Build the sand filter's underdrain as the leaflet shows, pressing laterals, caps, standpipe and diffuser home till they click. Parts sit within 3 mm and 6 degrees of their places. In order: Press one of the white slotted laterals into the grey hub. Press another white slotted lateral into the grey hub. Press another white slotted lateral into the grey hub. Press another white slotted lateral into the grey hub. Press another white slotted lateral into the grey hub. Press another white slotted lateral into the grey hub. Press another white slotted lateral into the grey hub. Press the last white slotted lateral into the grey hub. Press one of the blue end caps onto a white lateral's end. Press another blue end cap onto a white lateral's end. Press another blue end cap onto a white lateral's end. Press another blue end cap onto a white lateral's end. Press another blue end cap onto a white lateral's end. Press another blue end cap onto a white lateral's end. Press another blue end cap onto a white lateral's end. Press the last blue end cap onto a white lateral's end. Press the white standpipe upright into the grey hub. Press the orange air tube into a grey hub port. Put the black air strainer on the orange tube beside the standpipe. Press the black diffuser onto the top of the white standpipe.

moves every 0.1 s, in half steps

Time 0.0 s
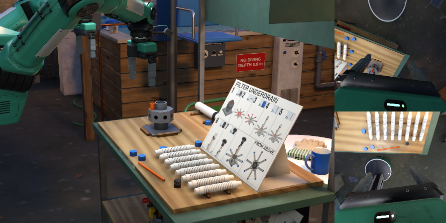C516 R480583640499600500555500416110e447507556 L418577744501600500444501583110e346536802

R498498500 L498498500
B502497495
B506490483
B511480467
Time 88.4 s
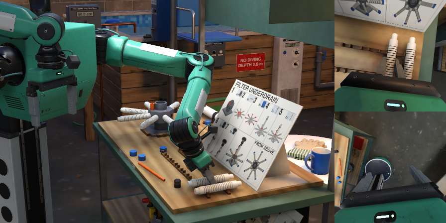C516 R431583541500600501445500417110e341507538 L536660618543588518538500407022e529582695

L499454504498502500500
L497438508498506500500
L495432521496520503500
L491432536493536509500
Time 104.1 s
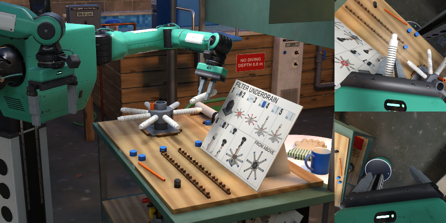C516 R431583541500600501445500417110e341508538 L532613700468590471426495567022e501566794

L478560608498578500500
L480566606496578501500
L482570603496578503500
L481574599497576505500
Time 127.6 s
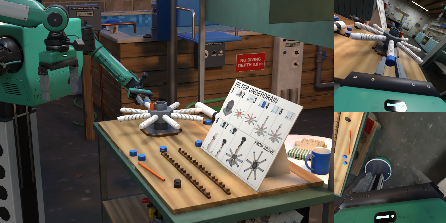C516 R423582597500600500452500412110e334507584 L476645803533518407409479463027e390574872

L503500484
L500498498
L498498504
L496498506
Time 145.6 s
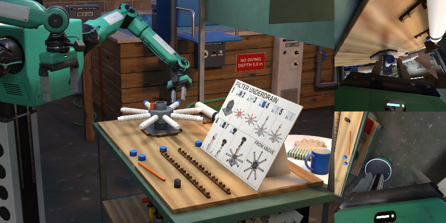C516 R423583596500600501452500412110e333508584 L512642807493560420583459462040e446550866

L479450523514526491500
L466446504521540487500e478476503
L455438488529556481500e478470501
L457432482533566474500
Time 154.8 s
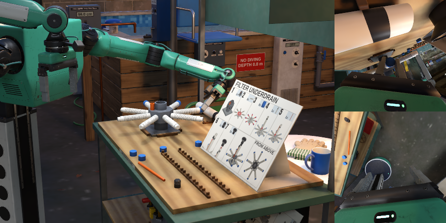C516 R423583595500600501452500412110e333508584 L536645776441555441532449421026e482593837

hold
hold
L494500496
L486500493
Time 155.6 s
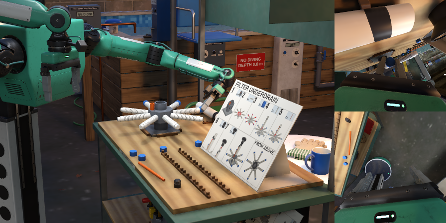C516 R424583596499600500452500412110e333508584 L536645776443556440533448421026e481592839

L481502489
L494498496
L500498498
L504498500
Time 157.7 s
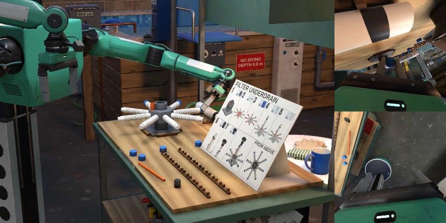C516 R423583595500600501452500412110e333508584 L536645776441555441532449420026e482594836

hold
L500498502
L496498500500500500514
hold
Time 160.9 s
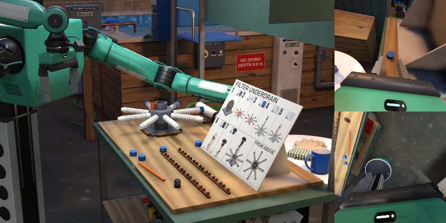C516 R423583595500600501452500412110e333508584 L593653705527554420405499468040e496613792

hold
hold
hold
L500500494
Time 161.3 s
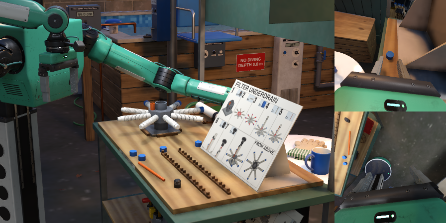C516 R423583595500600501452500412110e333508584 L593654705527553420405499467040e496613792

L501504488
L503510476
L506516468
L508518466
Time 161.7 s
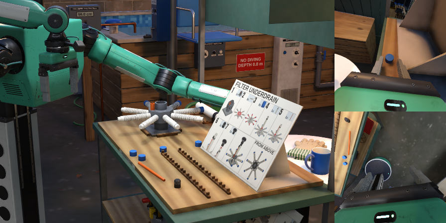C516 R423583595500600501452500412110e333508584 L594657699527553420405499468040e497614786

L508516468
L505512476
L501506486
L500502496
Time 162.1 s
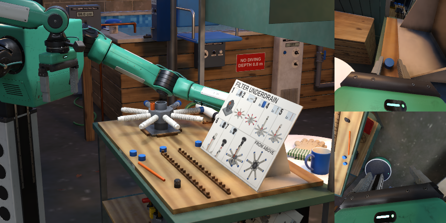C516 R423583595500600501452500412110e333508584 L596660694527553420405499467040e498613778

hold
hold
L498498500500502500460
hold
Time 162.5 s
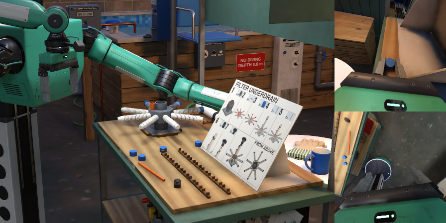C516 R423583595500600501452500412110e333508584 L596660694527553419405499468027e498613777

L496498500500500500500
hold
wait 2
L498498502
L498496502
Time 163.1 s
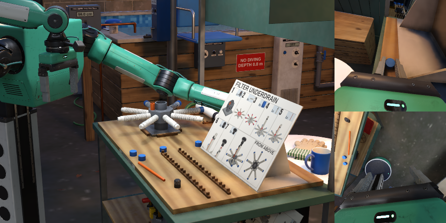C516 R423583595500600501452500412110e333508584 L596660694527553419405499468027e498613777

L498488502
L498476504
L494456508502500500500
L489442517506500502500
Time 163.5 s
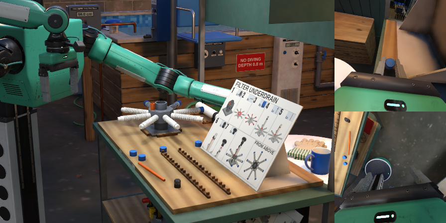C516 R423583595500600501452500412110e333508584 L596655694527554420405499468027e498612780

L474444537514504505500
L457456560524506509500
L440460585535508514500
L427460600541508520500
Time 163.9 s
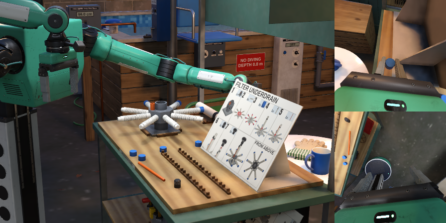C516 R423583595500600501452500412110e333508584 L586644709519571432404499471027e499604798

L417456604545510530500
L409452601548510540500
L402446591547506552500
L400446581545502560500
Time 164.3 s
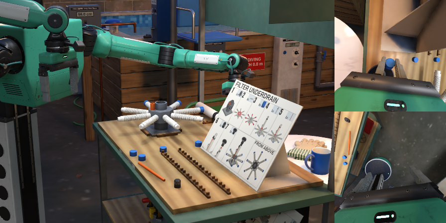C516 R423583595500600501452500412110e333508584 L566635729491591460407478472027e499591811

L405454567543492560500
L415468554543480558500
L430492537544466550500
L445516521548458540500
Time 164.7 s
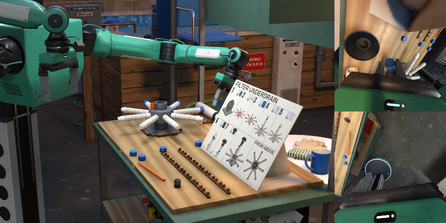C516 R423583595500600501452500412110e333508584 L550631740460590484428458445027e501586810

L458536506549456530500
L470548495549458524500e518500451
L482550491543466518500e518490449
L489542488533474512500
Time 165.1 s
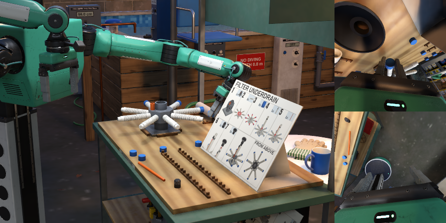C516 R423583595500600501452500412110e333508584 L544641739447585500454472416027e503586802

L494530490522482507500
L494518494514490505500e507502470
L496510498508496504500e505492478
Le505494484
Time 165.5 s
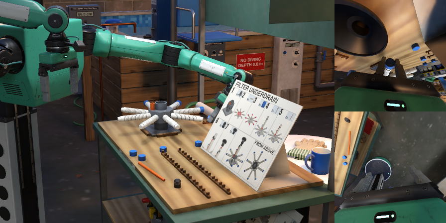C516 R423583595500600501452500412110e333508584 L544645737444583505461479410027e505586796

L496500500502498500500
L494500502
L494498502
L494498502
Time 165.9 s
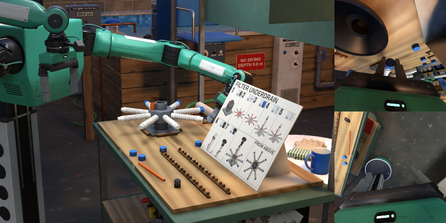C516 R423583595500600501452500412110e333508584 L543646737444583505462479410027e505585796

hold
hold
hold
L492500502
L486500505
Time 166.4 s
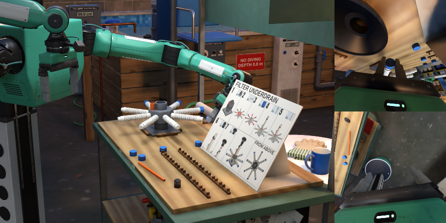C516 R423583595500600501452500412110e333508584 L542646738444583505462479410027e505586797

L484502505498502498500
L484502505
L484500507
L484498507
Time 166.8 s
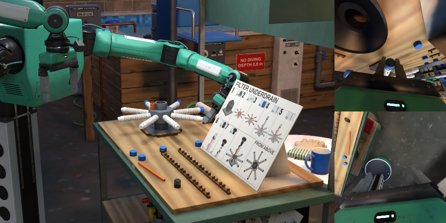C516 R423583595500600501452500412110e333508584 L539646739445583504461479410027e504586801

L484498507
L484498507
L480500509
L478502509
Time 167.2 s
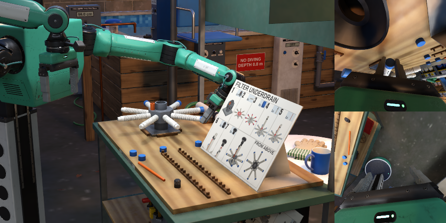C516 R423583595500600501452500412110e333508584 L536647740445583504461479410027e503586804

L476502509
L472506509
L470508509
hold
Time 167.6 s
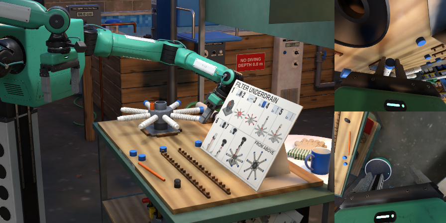C516 R424583595499600501452500412110e333508584 L535647740446584504461479410027e502585807

L484502505
L498498498
L506496496
L510496496
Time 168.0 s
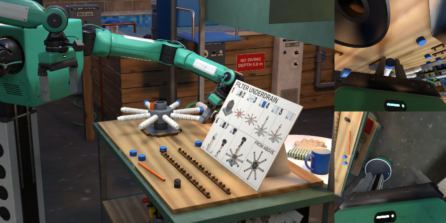C516 R423583596500600501452500412110e333508584 L535647741445583504461479410027e502586805

hold
hold
hold
L506496498
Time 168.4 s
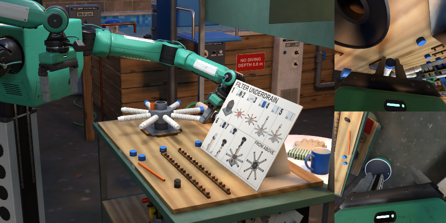C516 R423583595500600501452500412110e333508584 L535647740444583505461479410027e502586804

hold
L502498500
L498498500500500500513
L496498500
hold
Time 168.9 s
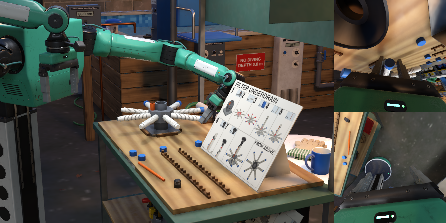C516 R424583595499600501452500412110e333508584 L536647740444583505461479410040e503586804

hold
L498496502
L504490502
L510482500
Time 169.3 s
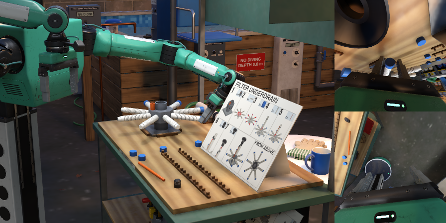C516 R423583595500600501452500412110e333508584 L535646740444583505461479410040e503586804

L514466497
L510450498
L488446497e502466508
L460446496e495458528
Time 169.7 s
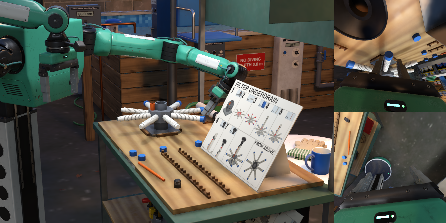C516 R423583595499600501452500412110e333508584 L537637740444583505461479410040e503581805

L434446497e492466536
L418442496
L412442494
L414444494
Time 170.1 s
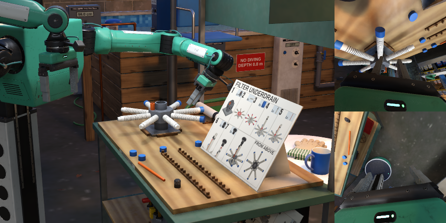C516 R423583595500600501452500412110e333508584 L521625739445583505461479410040e501575814

L424450496
L436458497
L454470496
L472482497
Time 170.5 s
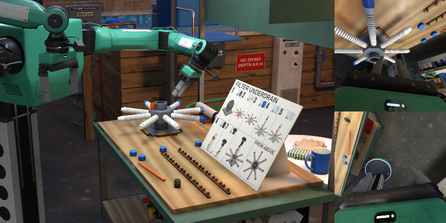C516 R423583595500600501452500412110e333508584 L507617738445583505461479410040e498573819

L486490499
L494496500500498500500
hold
hold
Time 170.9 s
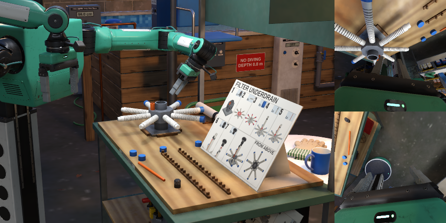C516 R423583595500600501452500412110e333508584 L506616737445583504462479410040e498572820

hold
hold
B500498502
B500493508
L498498500 B501486516
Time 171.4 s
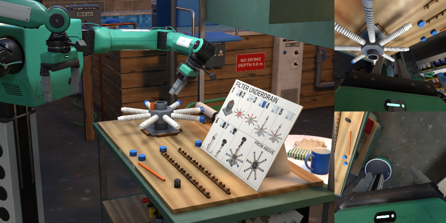C516 R425583595499600500454500411110e334508583 L505616739444583503463479410040e496572820

B502477525
B503469533
B504463540
B506456548
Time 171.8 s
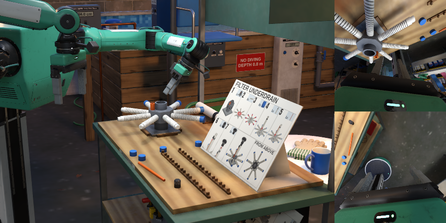C516 R432583590500600500461500408110e343508569 L499616740444583498471479407040e483572821

B507450555
B507445561
B508441565
B509436570
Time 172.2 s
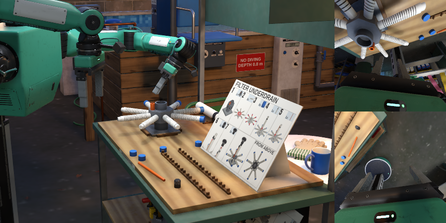C516 R450583581499600500481500402110e364508546 L485616741446583487491479403040e456572818

B509433574
B510430577
B510429578
B510429578
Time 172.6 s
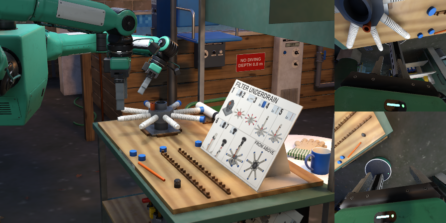C516 R472583575499600500504500400110e396508522 L470616739450583475514479403040e424572808

B510429578
B510431576
B510433574
B510435571
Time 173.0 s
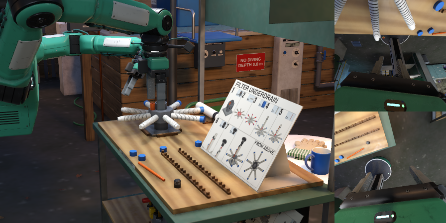C516 R495583575499600500527500404110e434508506 L455616734457583464535479409040e395572791

B508439567
B507444562
B506450555
B506456549
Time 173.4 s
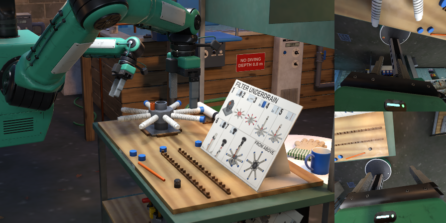C516 R513583578499600500544501410110e466508499 L445616728464583458551479416040e375572772

B505462542
B503468534
B502476526
B502484518
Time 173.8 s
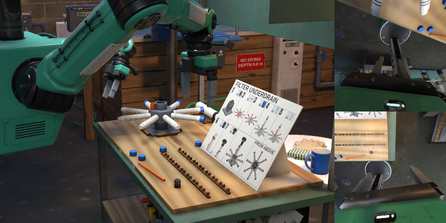C516 R522583581499600500552501415110e485508498 L440616724468583454559479422040e365572759

B501492509
hold
hold
hold
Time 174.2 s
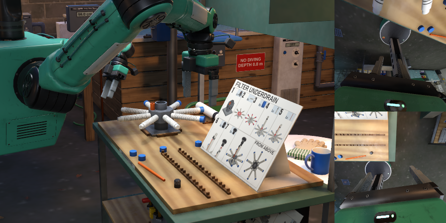C516 R522583582499600500553500415110e488508498 L439616724469583454559479422040e364572758

hold
hold
L500502496502504496500
L500506493506508491500
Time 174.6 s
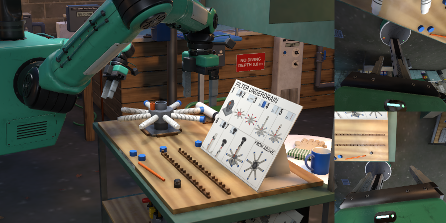C516 R523583582499600500553500415110e488508498 L440616724470584456557479421040e364572758

L503514486510514482500
L508520479515522474500
L512530471517530463500
L518536465519538455500
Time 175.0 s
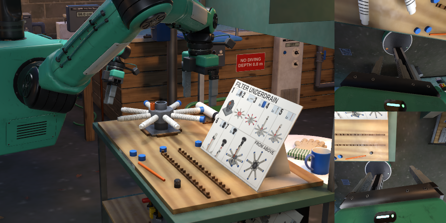C516 R523583582499600500553500415110e488508498 L442621720480592468541478411040e362573758

L522544460519540448500
L524548456518542442500
L527552457514540439500
L529552453511538439500
